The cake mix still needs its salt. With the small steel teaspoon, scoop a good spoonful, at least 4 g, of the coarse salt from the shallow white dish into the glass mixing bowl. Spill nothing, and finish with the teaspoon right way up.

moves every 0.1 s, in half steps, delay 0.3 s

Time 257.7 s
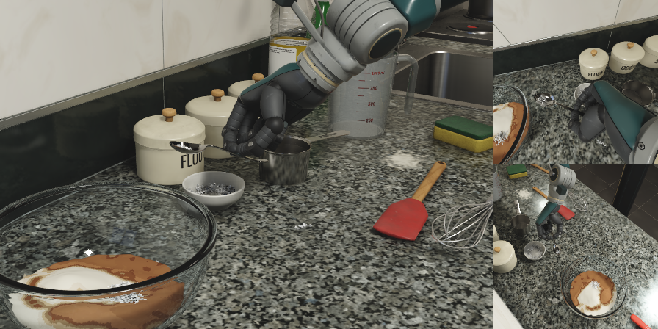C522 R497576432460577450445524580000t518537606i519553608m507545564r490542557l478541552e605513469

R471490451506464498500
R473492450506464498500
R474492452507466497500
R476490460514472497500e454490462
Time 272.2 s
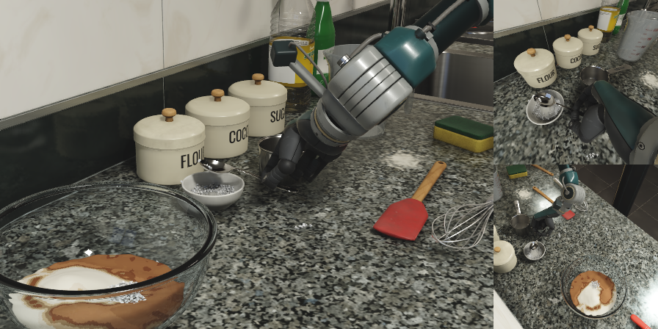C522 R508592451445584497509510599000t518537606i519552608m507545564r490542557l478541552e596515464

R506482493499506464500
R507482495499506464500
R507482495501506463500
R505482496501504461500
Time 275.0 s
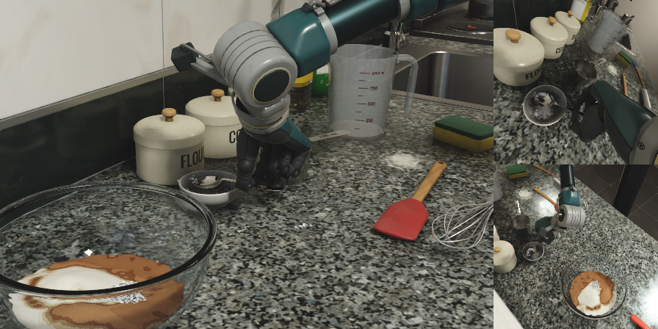C522 R504592446478598505548506587000t518537606i519552608m507545564r490542557l478541552e575515443

R513496501505482524500
R511494500503486518500
R506496500502492510500
hold
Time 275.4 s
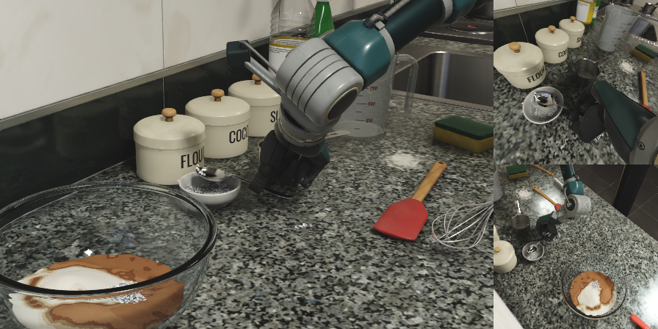C522 R506593447455589506535512593000t518537606i519552608m507545564r490542557l478541552e585514454

hold
hold
hold
hold
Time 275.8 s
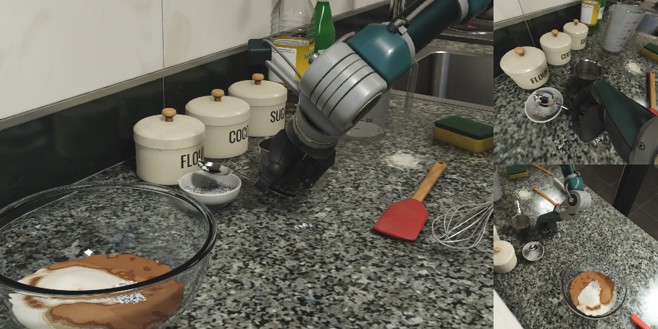C522 R507592447449586504530513595000t518537606i519552608m507545564r490542557l478541552e588514458

hold
R503498501
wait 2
R504498499t501505498
hold
R504496499501500502500
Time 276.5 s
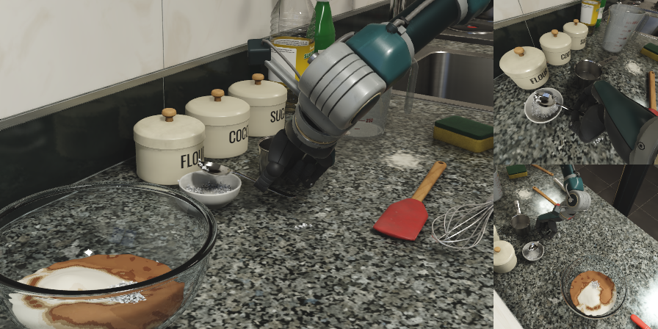C522 R507592447449586504530513595000t518537606i519552608m507545564r490542557l478541552e588514458

R502496499501498504500
R502494499503494507500
R502490499503488509500
R499484498502482510500
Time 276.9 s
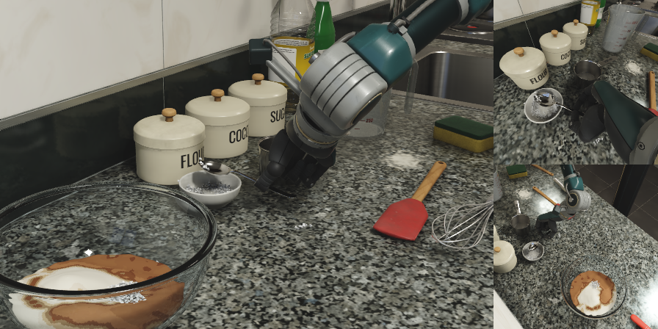C522 R507592448449586505530513595000t518537606i519552608m507545564r490542557l478541552e589514458

R499478496500476511500
R498474494500472511500
R495470493499468509500
R491468488498464505500
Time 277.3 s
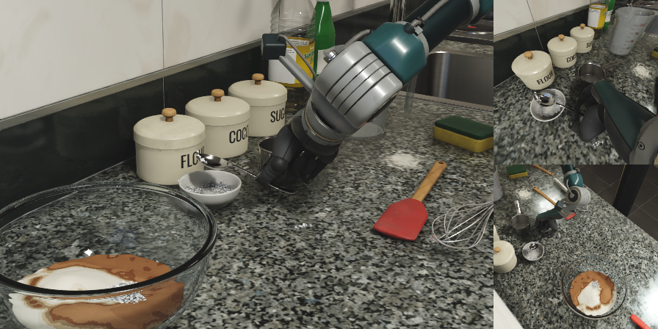C522 R506589448443582500519513597000t518537606i519552608m507545564r490542557l478541552e592514461

R489470483499462503500
R487474477499462503500
R484474470499462503500
R484476468498464501500
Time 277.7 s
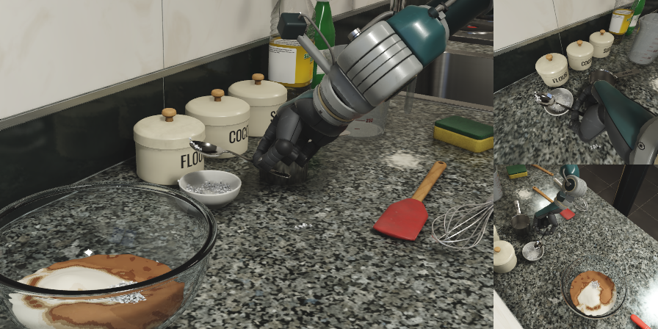C522 R504583445441579485493514599000t518537607i519552608m507545564r490542557l478541552e600514466

R480478465500464500500
R478480463500462500500
R479480461500462500500
R479482461500462500500
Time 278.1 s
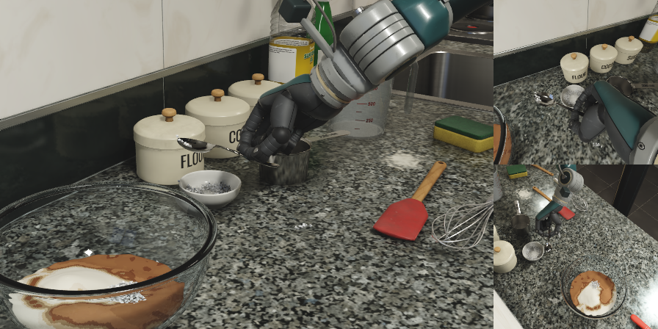C522 R500578438447579468466515593000t518537607i519552608m507545564r490542557l478541552e604513469

R478484457500462500500e482490487
R474488454502464499500e475488484
R474490452504464499500e469488480
R474492452503464497500
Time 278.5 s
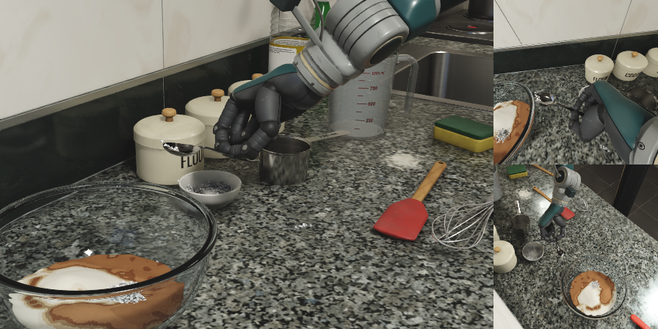C522 R495575430459579455440515579000t518537607i519552608m507545564r490542557l478541552e603512468

R474492452505464496500
R475494456509468497500
R477490462513472495500
R482488468518476491500
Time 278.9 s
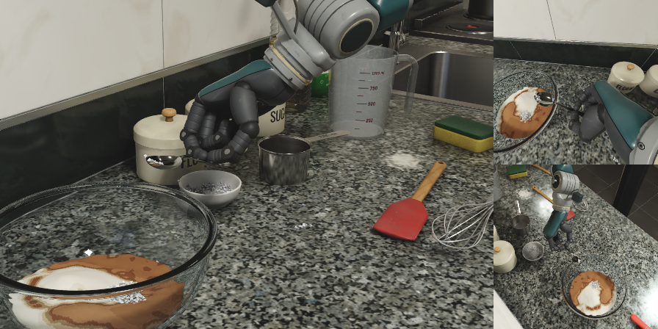C522 R489573419475581447421515560000t518537607i519552608m507545564r490542557l478541552e596510464

R486486473524480489500
R490484478530484489500
R489482483532488488500
R490484485534490487500
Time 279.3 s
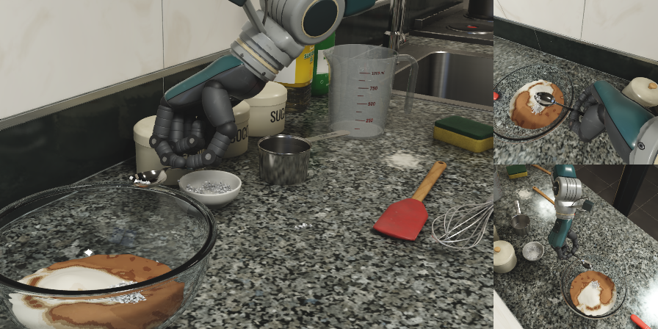C522 R484572412490588453411514544000t518537607i519552608m507545564r490542557l478541552e587508457

R493486486536490489500e464474449
R492484484536492489500e462476444
R494482483534496489500e464482443
R496484482534496489500e464482439
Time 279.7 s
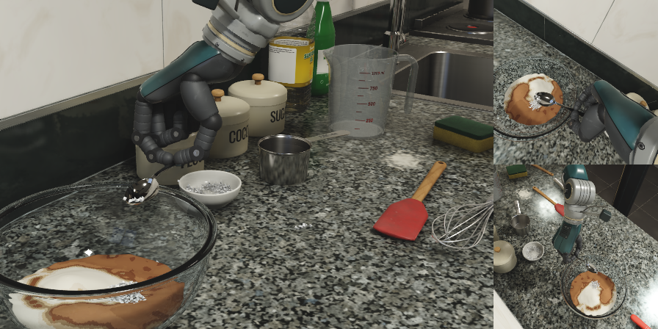C522 R482569409503597475409512539000t518537607i519552608m507545564r490542557l478541552e579503448

R496486482536498489500
R497486482536500489500t501506496i501497499
R497486482537500490500e469506435
R497486482537500490500e471514434
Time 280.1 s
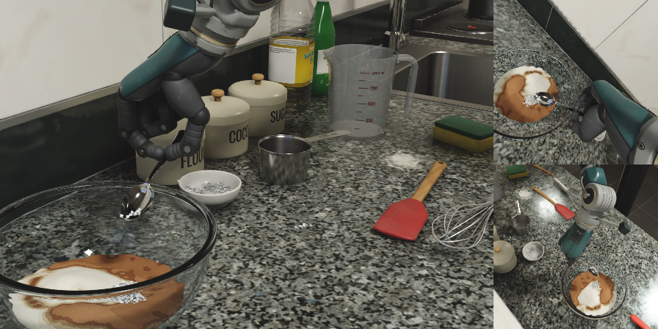C522 R481566407512599501408510538000t518537607i519552608m507545564r490542557l478541552e572498436

R499488481536500489500t500505497e472510425
R497486482536500489500e478512425
R497486482537500490500e476526424
R497488482537500490500
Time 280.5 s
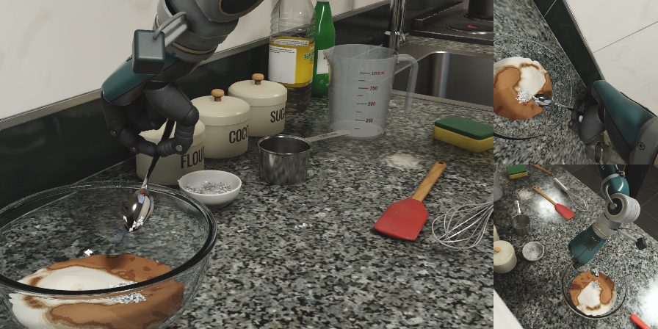C522 R480563404520594528409507541000t518537606i520553609m507545564r490542557l478541552e566497422

R497490482537498490500
R497488482537498490500
R498488484535500491500e491552420
R500490483533500490500e498560422
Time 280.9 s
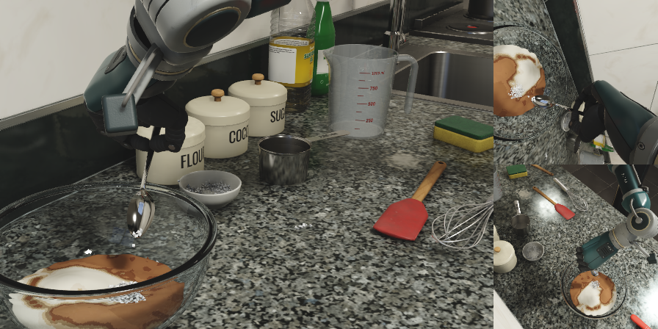C522 R479560401527581552410503542000t518537606i520553609m507545564r490542557l478541552e561501406

R502494489527500492500
R503494490521500494500
R504494494516500496500
R505496496510500498500
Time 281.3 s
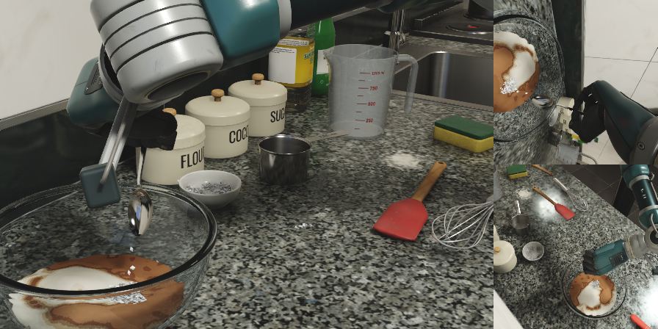C522 R478558398533563570410500543000t518538606i520553609m507545564r490542557l478541552e560509389

R506496498
hold
hold
hold
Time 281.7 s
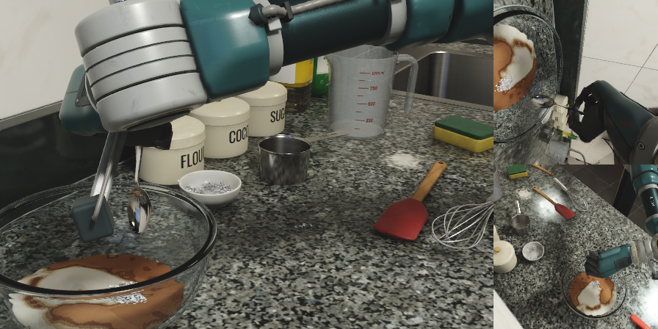C522 R477557398535555576410498543000t518538606i520553609m507545564r490542557l478541552e561516378

hold
R509496507497498503500
R514490514492494507500
R518482525486492514500e493448614
R521478528479490518500t501504498i500496497
R523474532475490520500
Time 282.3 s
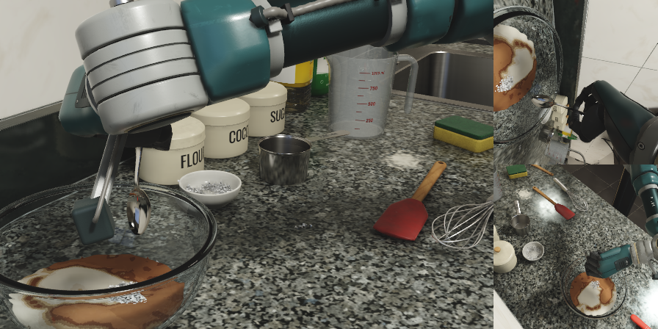C522 R477557397534556576409498542000t518538606i520553609m507545564r490542557l478541552e560515381

R523476532475490520500
R529482536475492520500
R537490542473496519500
R548502548470502516500
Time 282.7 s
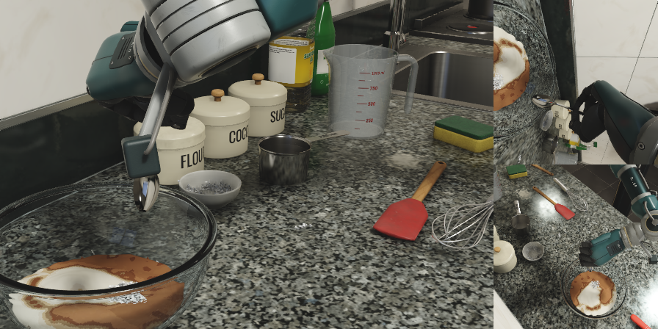C522 R480553404520569570407491536000t518538606i519553609m507545564r490542557l478541552e561503408

R555512550469506514500
R559516550468510512500
R562520552468510512500e561516590
R565526553470510511500e568516586
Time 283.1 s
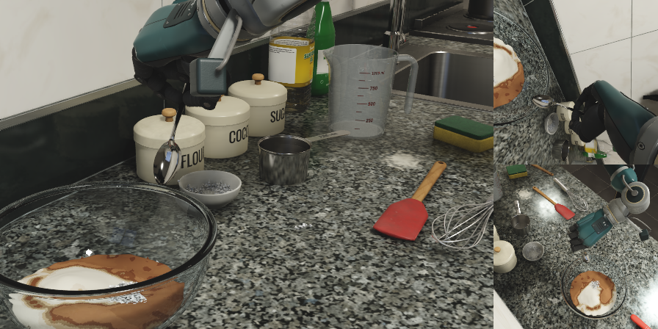C522 R487552413507584555408485535000t518538606i519553609m507545564r490542557l478541552e569499431

R568532556472508510500
R570538557476508509500
R575546557478508508500
R574548556478508510500t502503499
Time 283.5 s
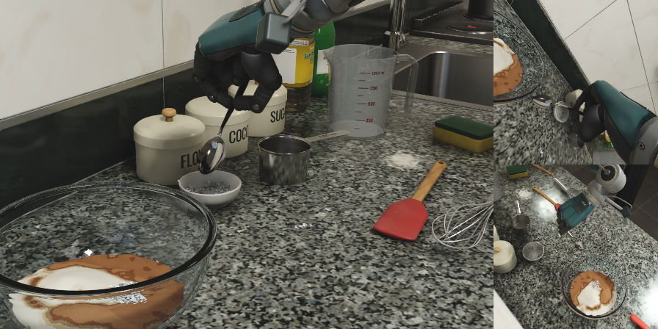C522 R500557424501594533412485545000t518538606i519553609m507545564r490542557l478541552e583502452

R577548557480508510500
R577548557480508510500
R575550557480508510500
R571550553480508510500
